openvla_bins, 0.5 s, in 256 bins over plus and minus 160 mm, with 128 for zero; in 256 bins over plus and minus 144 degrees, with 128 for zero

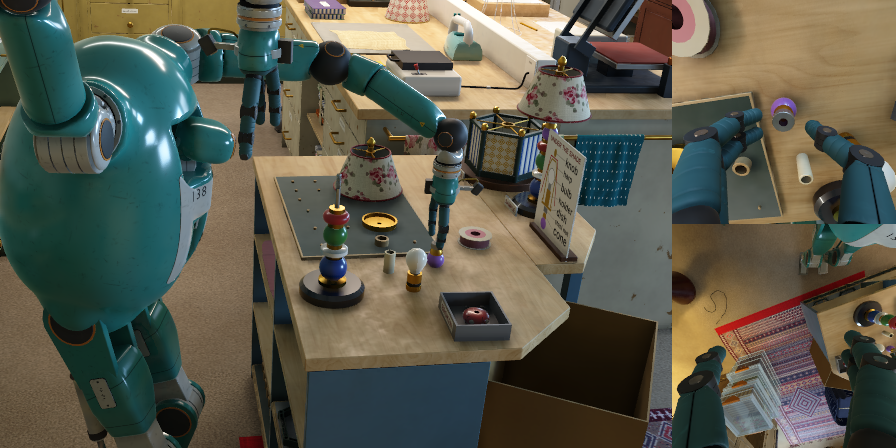R -111 -131 1221, -5 91 42, 13 -41 90, 126, tips 0 -75 146, 12 74 147, -12 74 147. L 227 26 1915, -6 90 42, 0 43 -91, 47, tips 0 32 146, 12 -32 147, -12 -31 146. Base. Camera 1651, 6 -91 -42

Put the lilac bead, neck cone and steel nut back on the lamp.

128 128 128 128 128 128 255 128 128 128 128 128 128 128 128 128 125 162 144 128 128 128 76 128 124 128 128 132 128 128 132 128 128 128 128
